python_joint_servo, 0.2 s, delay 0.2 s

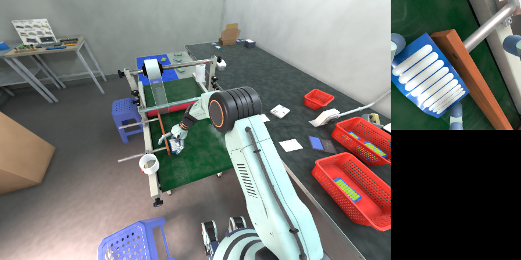R joints -14 47 82 46 52 -61, 504 292 82, -14 59 -80, 76 58 29, 117, tips 0 -68 147, 56 32 147, -58 34 147. Torso joints 241. Base. Head -7 50. Camera 51 200 734, 64 -8 -77, -13 -99 0
arm.servo_j([-0.247, 0.814, 1.435, 0.807, 0.913, -1.066])
arm.gripper.move(0.117)
arm.move_thumb(0.000, -0.068, 0.147)
arm.move_index(0.056, 0.032, 0.147)
arm.move_middle(-0.058, 0.034, 0.147)
torso.move(0.241)
base.move(0.000, 0.000, 0.000)
head.move(-0.130, 0.873)

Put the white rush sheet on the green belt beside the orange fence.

arm.servo_j([-0.263, 0.857, 1.416, 0.830, 0.882, -1.079])
arm.gripper.move(0.116)
arm.move_middle(-0.057, 0.033, 0.147)
